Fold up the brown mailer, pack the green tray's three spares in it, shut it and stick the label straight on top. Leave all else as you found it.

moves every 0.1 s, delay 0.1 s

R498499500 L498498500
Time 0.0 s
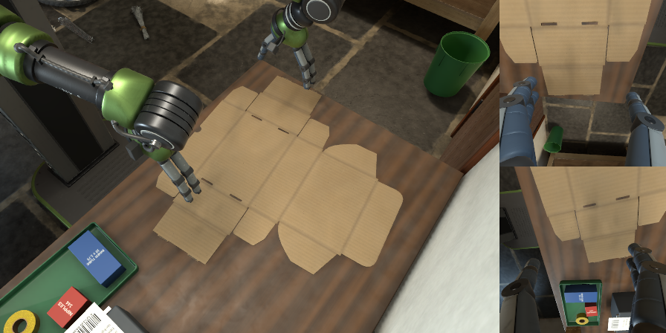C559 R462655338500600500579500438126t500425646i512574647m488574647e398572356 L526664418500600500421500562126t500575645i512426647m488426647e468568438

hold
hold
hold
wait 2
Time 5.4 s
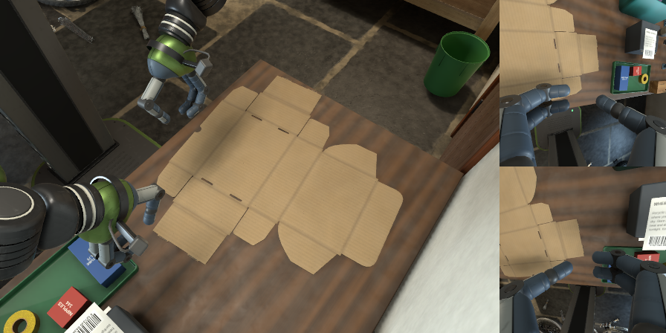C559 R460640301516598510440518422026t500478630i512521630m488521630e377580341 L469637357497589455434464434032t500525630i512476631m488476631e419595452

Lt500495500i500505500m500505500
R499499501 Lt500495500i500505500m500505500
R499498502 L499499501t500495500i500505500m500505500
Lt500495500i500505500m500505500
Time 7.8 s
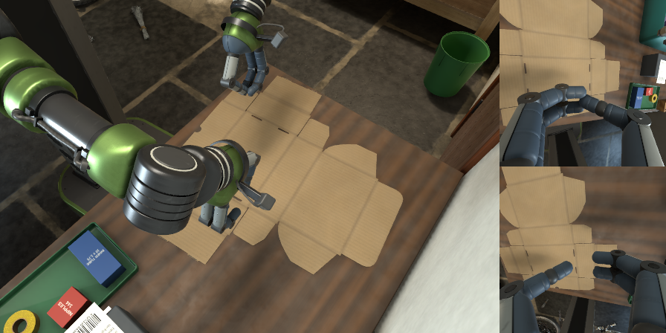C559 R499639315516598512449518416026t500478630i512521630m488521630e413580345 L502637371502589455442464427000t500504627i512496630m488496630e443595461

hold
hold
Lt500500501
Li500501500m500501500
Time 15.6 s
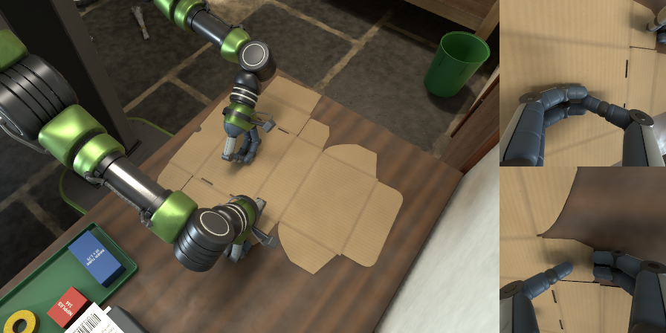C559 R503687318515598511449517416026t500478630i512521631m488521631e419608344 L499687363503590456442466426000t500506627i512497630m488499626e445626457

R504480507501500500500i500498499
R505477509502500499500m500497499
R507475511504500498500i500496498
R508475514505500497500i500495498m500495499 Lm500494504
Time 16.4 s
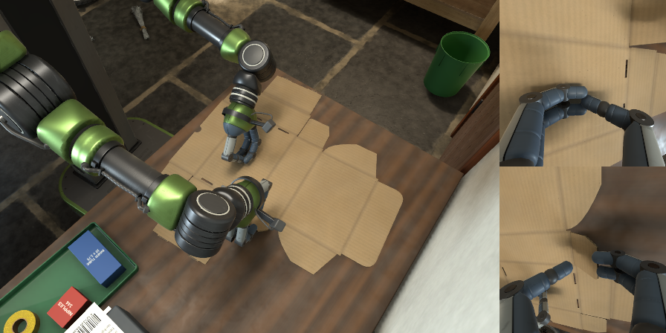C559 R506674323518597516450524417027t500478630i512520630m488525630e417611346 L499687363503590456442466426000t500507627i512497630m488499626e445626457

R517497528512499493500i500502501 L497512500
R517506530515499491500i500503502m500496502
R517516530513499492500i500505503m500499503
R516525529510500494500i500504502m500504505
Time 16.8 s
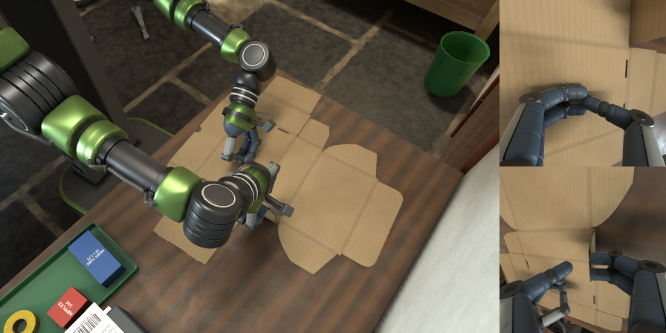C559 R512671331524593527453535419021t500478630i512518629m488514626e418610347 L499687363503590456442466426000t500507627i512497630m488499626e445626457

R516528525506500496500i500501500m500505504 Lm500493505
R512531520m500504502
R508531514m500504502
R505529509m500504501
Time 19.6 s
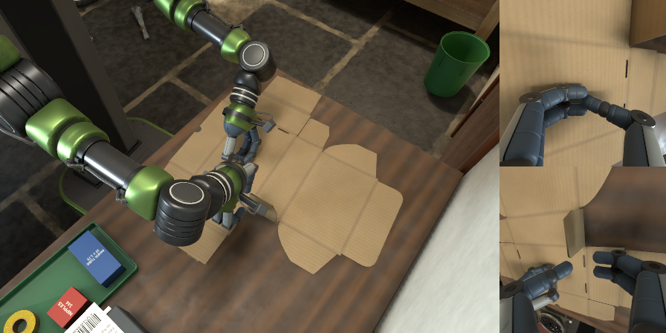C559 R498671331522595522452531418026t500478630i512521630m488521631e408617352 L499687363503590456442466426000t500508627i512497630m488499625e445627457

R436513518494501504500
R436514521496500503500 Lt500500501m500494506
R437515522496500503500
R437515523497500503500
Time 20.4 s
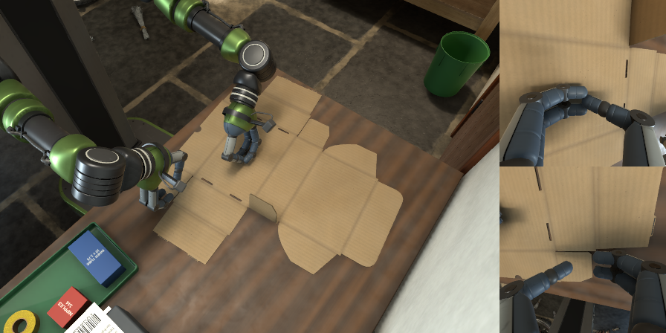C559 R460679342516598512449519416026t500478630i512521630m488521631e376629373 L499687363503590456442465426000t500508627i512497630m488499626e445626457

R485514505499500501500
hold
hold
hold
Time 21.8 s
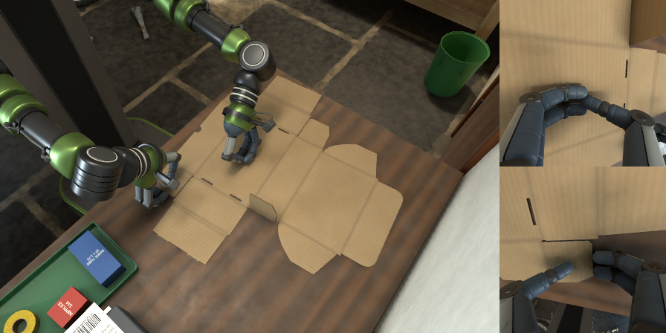C559 R456688347515598511449517415026t500478630i512521630m488521630e370629378 L499687363503590456442466426000t500508627i512497630m488499626e445626457

R504486505501501499500i500499500
R504480505502500499500
R505477508503500498500i500496499m500496498
R507475511504500498500i500495499m500495498
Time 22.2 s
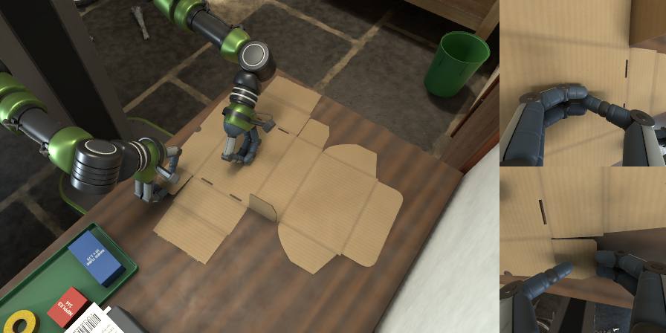C559 R457683349515598511449518416030t500478630i512525632m488525632e370629378 L499687363503590456442466426000t500507627i512497630m488499626e445626457

R509475514505500497500m500494498 Lt500499501
R511477517506499497500i500493498m500492497
R513480520507499496500i500492498m500491497
R515484523508499495500m500491498
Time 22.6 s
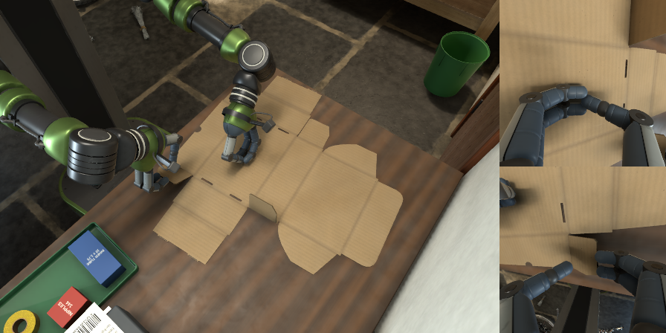C559 R459675352518597516450523417029t500478630i512523631m488524630e370629378 L499686363503590456442466426000t500507628i512497630m488498626e445626457

R516489525509499494500m500493499
R517497527512499493500m500495501
R518505529514499491500m500498503
R518515529514499492500i500504503m500501504
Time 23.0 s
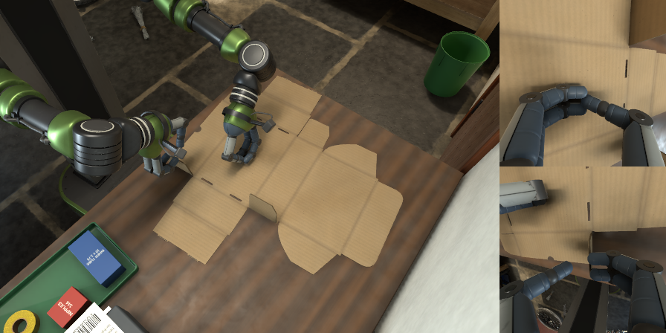C559 R464671360523594525453533418019t500478630i512514627m488515626e370629378 L499687363503590456442466426000t500507628i512497630m488499626e445626457

R517524528510500494500i500506504m500505506
R516529524506500496500i500505502m500505504 L497512500
R513532520503500498500m500504502
R509532514i500502500m500504501
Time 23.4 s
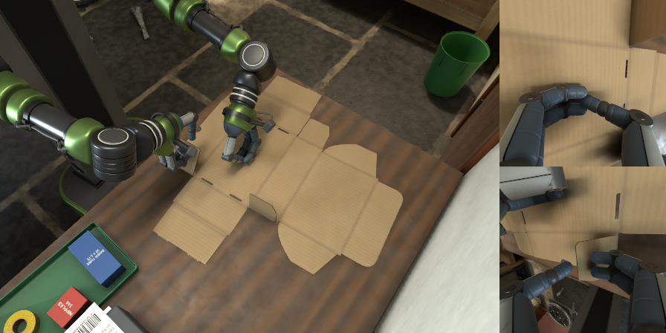C559 R469677368529589534455544422024t500478630i512520631m488518631e370629378 L499687363503590456442466426000t500507628i512497630m488499626e445627457

R505529509m500504501
R503520504
R501512501m500503500
hold
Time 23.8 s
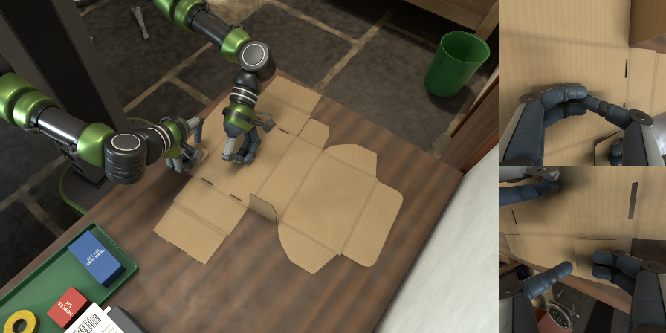C559 R471684371529589535456545422025t500478630i512521631m488519630e372629377 L499686363503590456442466426000t500507628i512497630m488499626e445626457

Rm500505502
Rm500506503
Rm500506504
R500507501m500507504
R500500501m500507505
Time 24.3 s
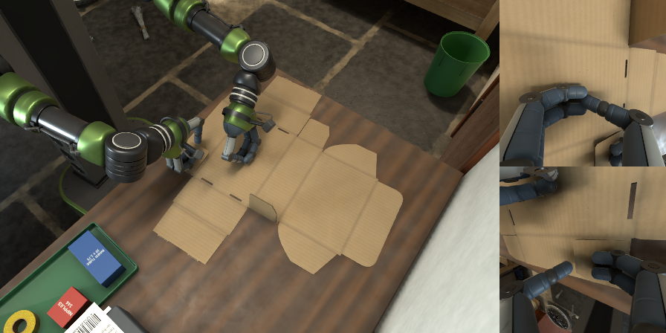C559 R471684371529590533455543422024t500478630i512520630m488518629e372629377 L499686363503590456442466426000t500507628i512497630m488499626e445626457

R499493499i500501501
R498485497m500507505
R495480493m500506503
R494477490
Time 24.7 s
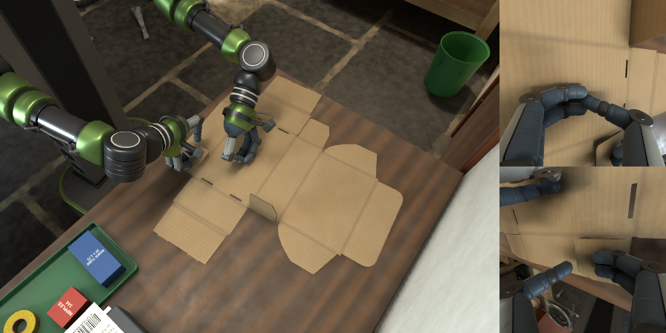C559 R471682371529589534455544422027t500478630i512521631m488524633e371629377 L499687363503590456442466426000t500507628i512497630m488499626e445627457

R492478487m500501500
R492480485m500500499
R491482483i500500499m500498498
R489483481m500496498
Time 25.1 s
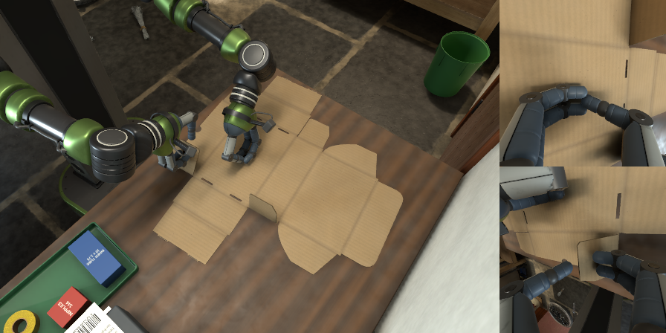C559 R468675367529589535456545423028t500478630i512521631m488525633e370629378 L499687363503590456442466426000t500507628i512497630m488499626e445626457

R488485476499500501500m500496498
R489489467494501504500
R490493456489501507500
R493499446485501509500
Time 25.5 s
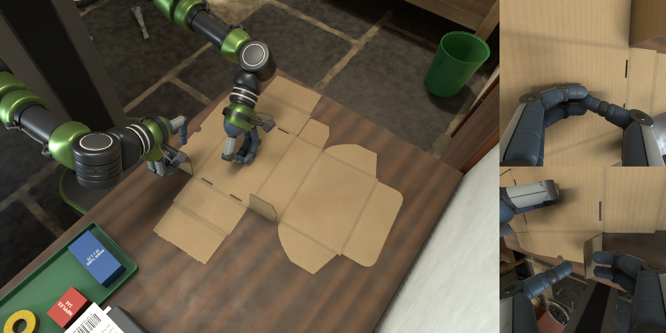C559 R465671359528590533455543422026t500478630i512521630m488521631e371629377 L499687363503590456442466426000t500507628i512497630m488499626e445626457

R496505439485501510500
R500510435487501509500
R504515433490501507500 Lt500501500
R507518433493501505500
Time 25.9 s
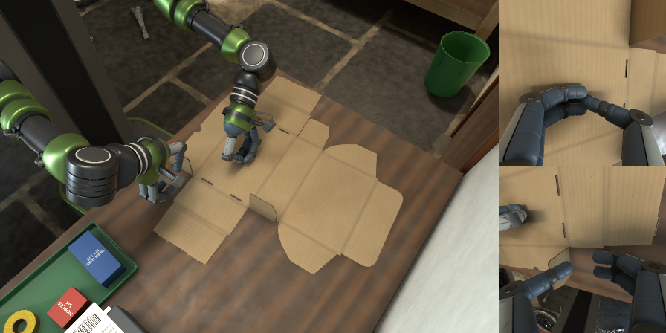C559 R463672341520596519451526417026t500478630i512521630m488521631e377628372 L499687363503590456442466426000t500507628i512497630m488499626e445626457

R508520434495500503500
R508519438496500502500
R507518445496500502500
R506518459
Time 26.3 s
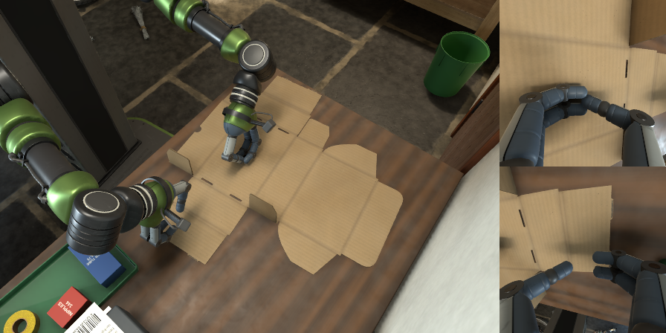C559 R465678321516598514450520416026t500478630i512521630m488521631e387626361 L499687363503590456442466426000t500507627i512497630m488499626e445626457

R504517473
R502513486
hold
hold
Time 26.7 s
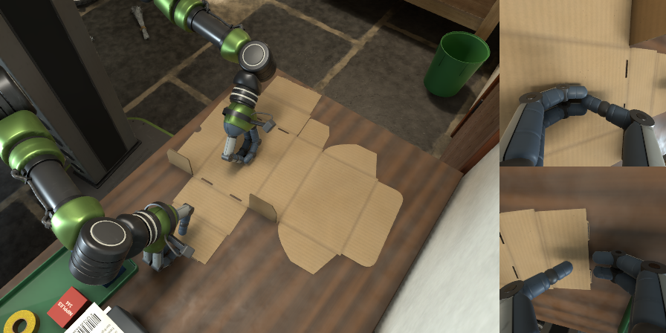C559 R467683312515598512449518416026t500478630i512521630m488521631e392624354 L499687363503590456442466426000t500507627i512497630m488499626e445626457

hold
hold
Lt500499500
hold
R500501500
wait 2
R500510502
R501517504
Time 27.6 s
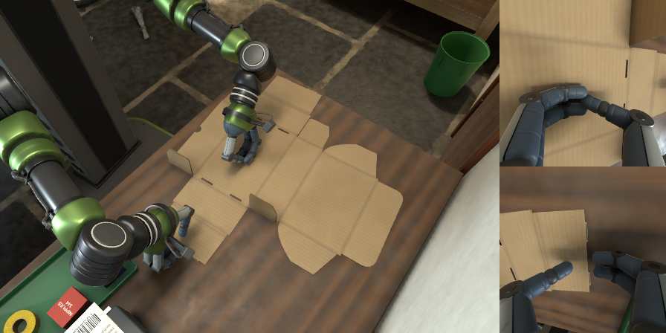C559 R467683312515598511449518416026t500478630i512521630m488521631e392623354 L499687363503590456442466426000t500507627i512497630m488499626e445626457

R503518507
R506512509
R506502509
R505495509
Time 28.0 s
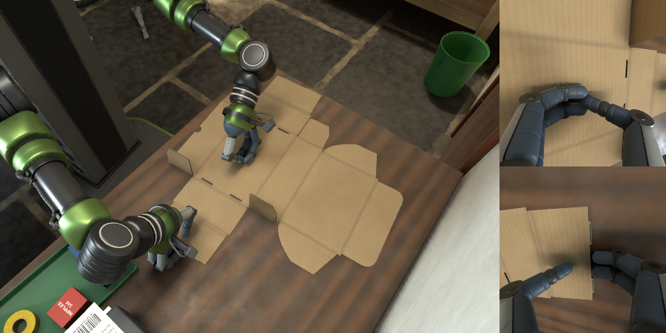C559 R468688314515598511449518416026t500478630i512521630m488520630e392624354 L499687363503590456442466426000t500507627i512497630m488499626e445626457

R504489507m500501501
R504483506i500499500
R504478507501500499500
R506475509503500499500i500496499m500496499
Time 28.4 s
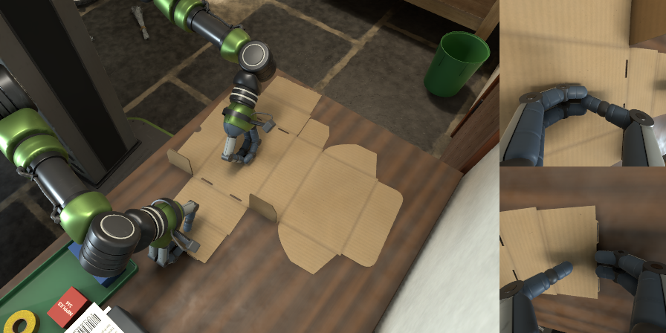C559 R468684315515598511449517416029t500478630i512524632m488525632e392624356 L499687363503590456442466426000t500507627i512497630m488499626e445626457

R508474512504500498500
R510475516505500497500i500494498m500494498
R512477519506499496500i500493498m500492498
R514480522507499496500i500492498m500491498
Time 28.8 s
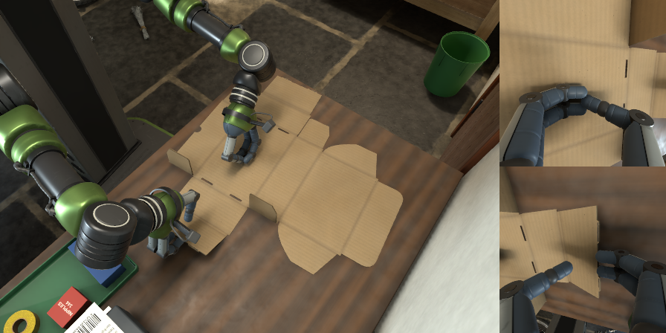C559 R470676318517598514449521417030t500478630i512525632m488526632e391624356 L499687363503590456442466426000t500507627i512497630m488499626e445626457

R516485525508499495500i500492498m500491498
R517490528510499494500t500501500i500497499m500497500
R517498527512499493500t500504498i500499500m500499501
R515505524513499493500t500506498i500500501m500500502
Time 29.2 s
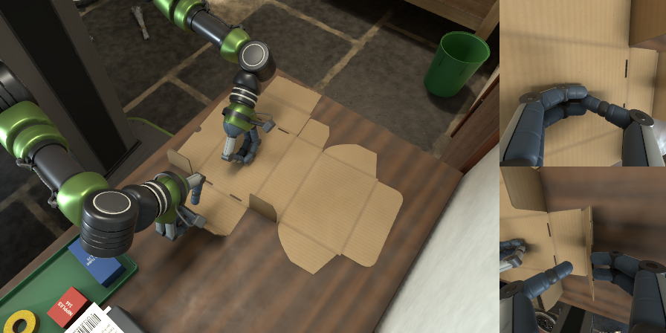C559 R475670325522595522451530418023t500479630i512518629m488519627e392624357 L499687363503590456442466426000t500507627i512497630m488499626e445626457

R510511517510500494500t500506498i500500501
R506515510506500496500t500505498i500500502m500501503
R501516503502500499500t500505498i500500502m500501503
R499514498499500500500t500503499m500499501
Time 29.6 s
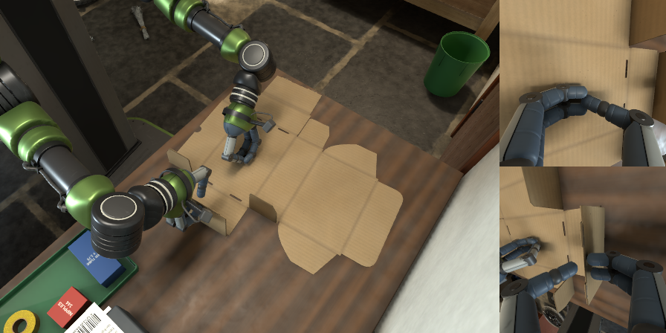C559 R478672330527591531454540421014t500485627i512515628m488518629e392624358 L499687363503590456442466426000t500507627i512497630m488499626e445626457

R498508496t500500501i500500501m500500501
R498505497499500501500t500500501m500500501
Rt500500501i500500501
R500501500i500499501m500499500
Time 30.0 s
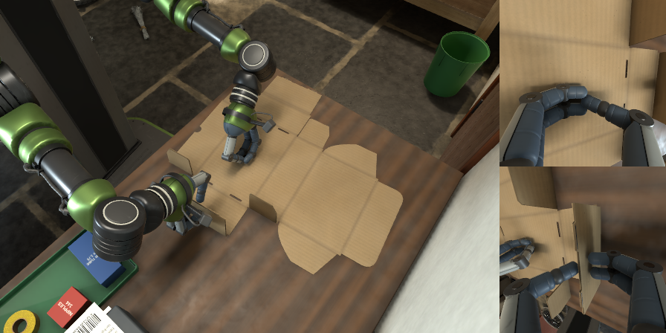C559 R477675329526592530453539420012t500487627i512515629m488517629e392624358 L499687363503590456442466426000t500507627i512497630m488499626e445626457

hold
Rt500501500m500499500
Ri500498500m500499500
Rm500499500
Rt500501500m500499500
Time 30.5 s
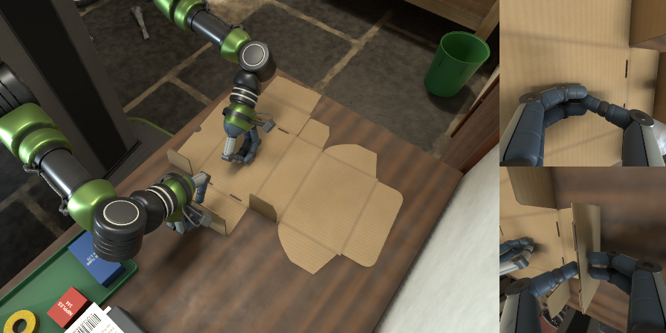C559 R477675329526592530453539420011t500488627i512515630m488516629e392624357 L499687363503590456442466426000t500507627i512497630m488499626e445626457

Ri500498500
Rm500499500
hold
Rt500501500i500498500m500499500
hold
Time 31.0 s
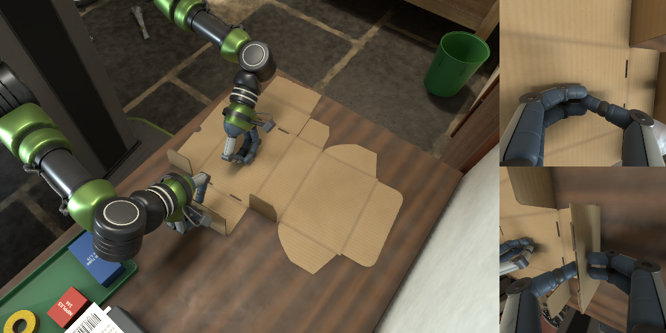C559 R477675329526592530453539420008t500489627i512514630m488515629e392624357 L499687363503590456442466426000t500507627i512497630m488499626e445626457

hold
Ri500498500m500499500
Rt500501500
hold
Rt500502499i500497499m500499500
Rm500498500
Rt500503499i500496499
Rm500497499
R501499500t500504498i500495498 Lt500501500
R501492500498500499500t500505498i500494498m500496499
R501483501495500499500t500505497m500496498
R503476503492501499500t500505497i500493497m500495498
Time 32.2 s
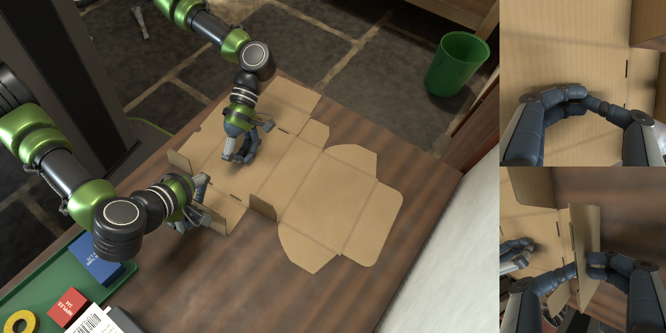C559 R477675329526592529453538420006t500491628i512513630m488513629e392624357 L499687363503590456442466426000t500508627i512497630m488499625e445626457

R505472507490501501500t500506497m500494498 Lt500499500
R508473511488502502500t500506497i500492497
R510474515488502503500t500506496i500492496
R513478519488502504500t500507496i500491496m500493497
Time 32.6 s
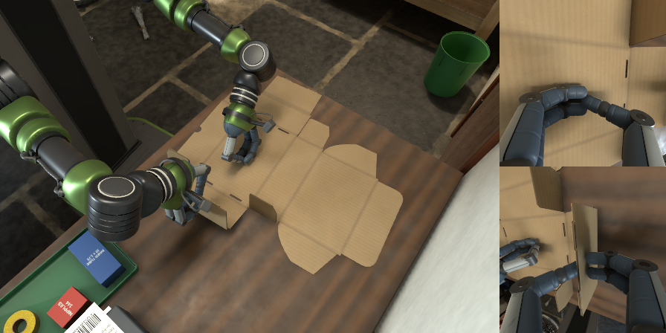C559 R478667331525595520452530417004t500492627i512512630m488512629e390625361 L499687363503590456442466426000t500507627i512497630m488499625e445626457

R515481522489501504500t500508495
R516485523489501504500m500493497
R516489524490502504500
R516493523490502503500t500509494i500490495m500492497
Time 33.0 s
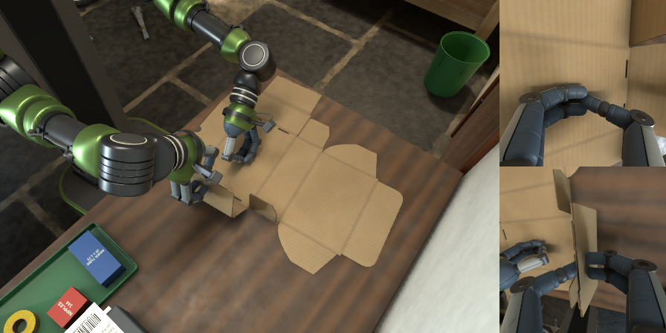C559 R482661336521597508450518415003t500492628i512512630m488512629e391626364 L499687363503590456442466426000t500507627i512497630m488499625e445626457

R515497523490502502500
R515499523490502502500t500511492i500490494m500491496
R515501523491502501500
R515501522491502501500
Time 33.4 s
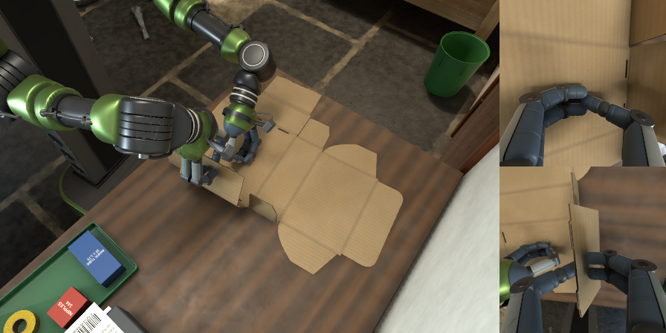C559 R486659343518598496448506415005t500491629i512512630m488513628e392626367 L499687363503590456442466426000t500507627i512497630m488499625e445626457

R513502519493502501500t500513490i500489494
R507501509497501499500i500490495m500491499
R500499497501500497500t500509494i500493497m500494500
R494498488505499496500t500503498i500498499m500497500
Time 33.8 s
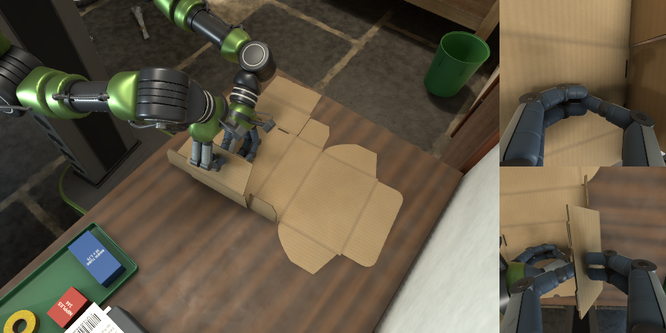C559 R490658349516598487447498415005t500490629i512511630m488513628e394626369 L499687363503590456442466426000t500507627i512497630m488499625e445626457

R490496483507499495500t500499500i500501500m500501500
R489492481507499494500t500498500i500502500m500502500
R489488480506499493500t500499500i500501500m500501500
R488484480505498493500t500498500i500501500m500501500
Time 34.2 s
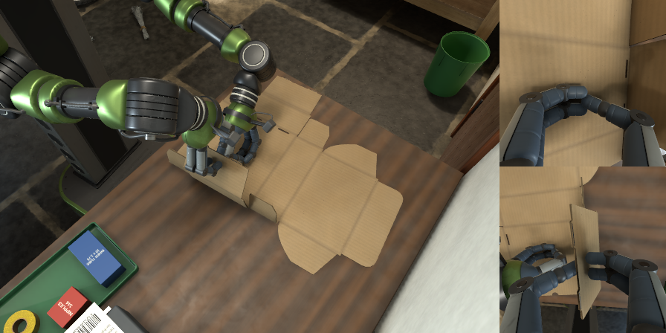C559 R487657345520598493448504415007t500489629i512512630m488514628e391626368 L499687363503590456442466426000t500507627i512497630m488499625e445626457

R488483480505498493500t500498500i500502500m500501500
R489481482505498492500m500500499
R492483487505498492500t500499501i500499501m500499503 L497510500
R501494504506497492500t500501500i500499500m500502502 L497501500
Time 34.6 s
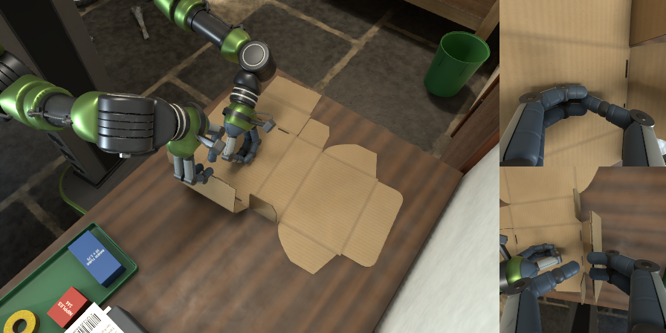C559 R484652339528596499450513414011t500487629i512514630m488515628e389626366 L499687363503590456442466426000t500507627i512497630m488499625e445626457

R511507522508497493500t500505498i500497499m500500501 L499491501
R520518537509497493500t500502500i500497500m500496501 L509482507500500501500t500502501i500499500m500493505
R524523546510497493500t500504501i500496501m500496501 L522475514502499501500t500506501i500495500m500490504
R526527549509497493500t500503502i500496501m500496501 L538475524505499502500t500509501i500492500m500491502
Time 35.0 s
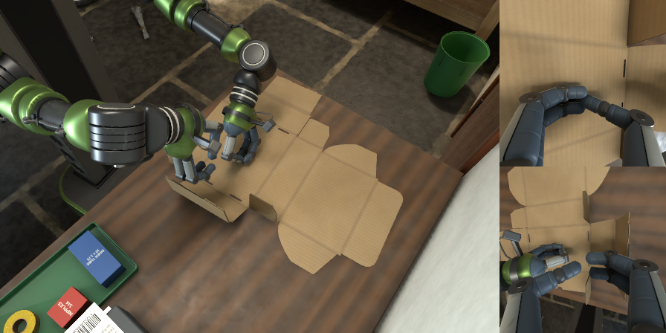C559 R486652343535593507454524414006t500490628i512512630m488514630e387627367 L499685363502590456442465426000t500507628i512497630m488495629e445627457

R527533551508497495500t500504501i500495500m500495500 L549483531507499502500t500506501
R527541548506498496500t500503500i500495500m500495500 L557491535509499502500t500505500i500493500m500495500
R527546545i500496500m500495500 L561495536510499502500t500505501i500493501m500495500
R527550541t500502498i500499499m500499499 L562496536510499502500
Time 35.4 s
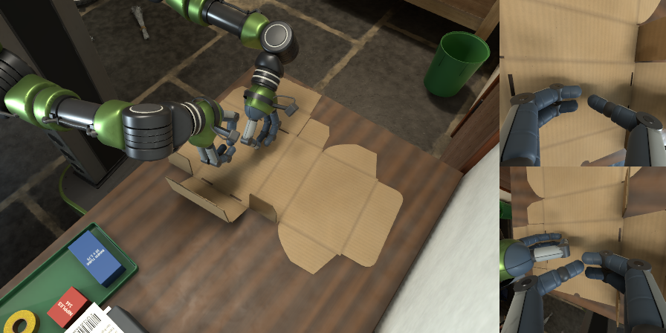C559 R495661358540590516458534415000t500494630i512507631m488509631e387627370 L512679371501592461443468424011t500516629i512489630m488486631e452625455

R525550539t500507495i500495497m500495497 L561496537510499502500t500504501i500494500m500495500
R522547534t500513491i500491494m500491494 L561496537510498502500
R517541528t500517487i500486491m500487492 L560497537510498502500t500503500i500495500m500496500
R511534518t500511492i500490494m500491495 L556500534510499502500i500497500
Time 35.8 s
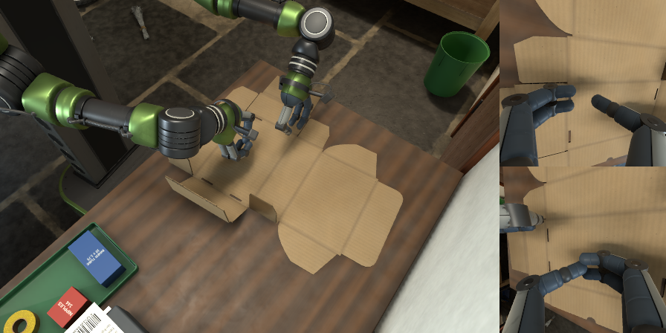C559 R503677370541590518459535416000t500498627i512504629m488505629e391627371 L532678382499596471445475420022t500520630i512482631m488481631e466620452

R505527510t500503498i500496498m500497499 L549505530509499502500t500501500m500499500
R502522504t500498501i500499500m500500501 L534512521
R500519502t500496502i500501501m500502501 L519517513
R498516501t500497502i500502501m500503502 L507515506
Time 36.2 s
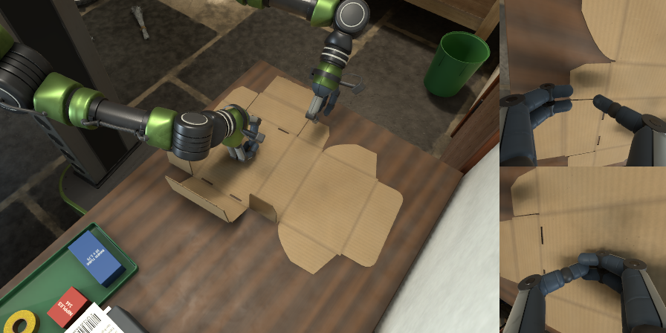C559 R507686375541589518459535416000t500498627i512503629m488503629e394626371 L548680392496598480447481418026t500522630i512479631m488479631e481611450

Rt500498500
Rt500499500i500501500
Rm500505503 L501502500501500500500
R498514503502499499500m500506504
